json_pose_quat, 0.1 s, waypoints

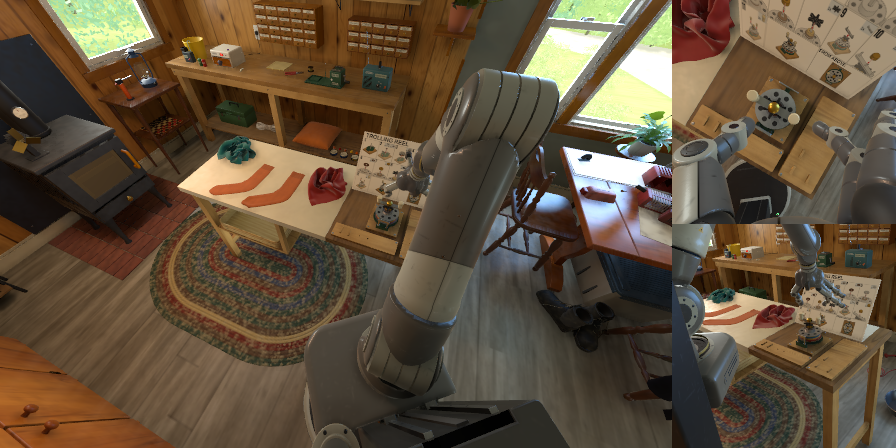R 602 -298 220, 41 -7 -91, -17 -99 0, 78, tips 0 -52 176, 30 122 159, 0 50 178, -30 125 157. Base. Camera 12 138 895, 59 -16 -79, -26 -97 0
{"arm": {"position": [0.602, -0.298, 0.220], "rotation": [0.016, 0.974, -0.082, 0.211], "gripper": 0.078, "thumb": [0.000, -0.052, 0.176], "index": [0.030, 0.122, 0.159], "middle": [0.000, 0.050, 0.178], "ring": [-0.030, 0.125, 0.157]}, "base": [0.000, 0.000, 0.000]}

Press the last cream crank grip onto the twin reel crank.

{"arm": {"position": [0.596, -0.277, 0.263], "rotation": [0.032, 0.965, -0.154, 0.210], "gripper": 0.080, "thumb": [0.000, -0.052, 0.175], "index": [0.030, 0.124, 0.157]}, "base": [0.001, 0.000, 0.000]}
